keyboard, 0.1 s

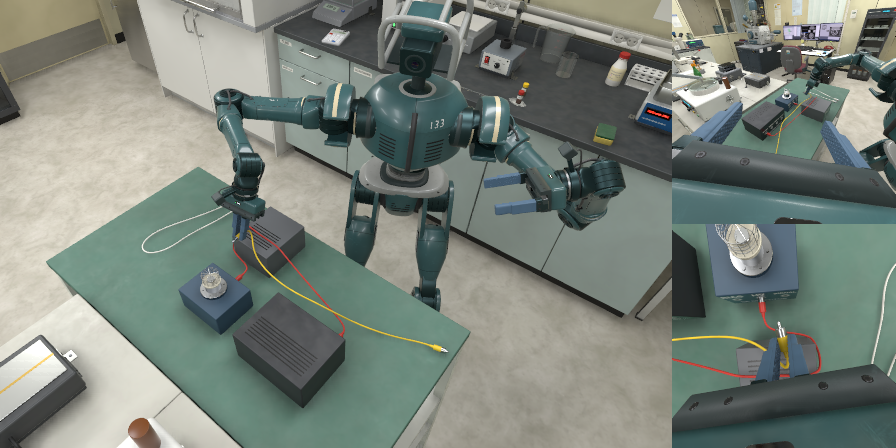R -259 948 888, -20 94 -26, -86 -4 50, 12. L 329 646 717, -97 23 3, 9 27 96, 110. Base. Camera 1085, 0 71 70, 100 -1 0

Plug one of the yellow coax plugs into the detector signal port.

R> a1 f5 w1 k1 e2 x12
